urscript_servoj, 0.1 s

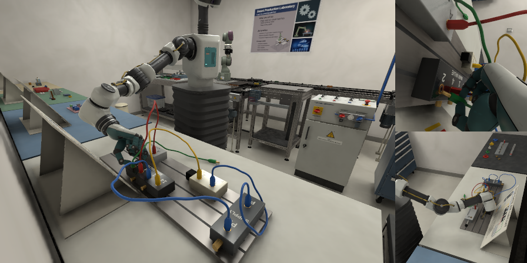R joints 25 58 51 102 -68 -132, 491 -618 71, 69 -20 -70, 28 96 0, 2, tips 17 34 107, 18 56 109, 6 46 62, -10 43 56, -22 42 51. Torso joints 434. Base. Camera 1001 -724 385, -77 52 -38, 56 83 0
servoj([0.4418, 1.0133, 0.8879, 1.7864, -1.1924, -2.3092])
rq_move(251)
set_thumb([0.017, 0.034, 0.107])
set_index([0.018, 0.056, 0.109])
set_middle([0.006, 0.046, 0.062])
set_ring([-0.010, 0.043, 0.056])
set_little([-0.022, 0.042, 0.051])
set_torso([0.434])
set_base([0.000, 0.000, 0.0000])

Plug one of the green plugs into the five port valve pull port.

servoj([0.3169, 1.0552, 0.9589, 1.9395, -1.0887, -2.3876])
rq_move(255)
set_thumb([0.020, 0.051, 0.097])
set_index([0.022, 0.040, 0.098])
set_ring([-0.010, 0.044, 0.056])
